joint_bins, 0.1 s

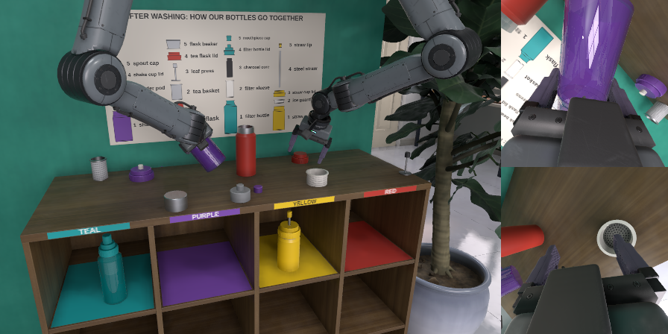R joints -33 24 -16 111 -1 -46 66, 297 -233 1006, 46 7 -89, -50 -80 -32, 94. L joints -15 23 -48 94 35 -7 -124, 395 110 1048, 90 -19 -40, -8 82 -57, 80. Torso joints 767. Base. Camera -792 275 1354, 91 -26 -32, -28 -96 0

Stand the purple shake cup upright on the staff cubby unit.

135 137 124 123 112 118 121 255 139 118 119 104 138 141 101 191 130 128 128 128
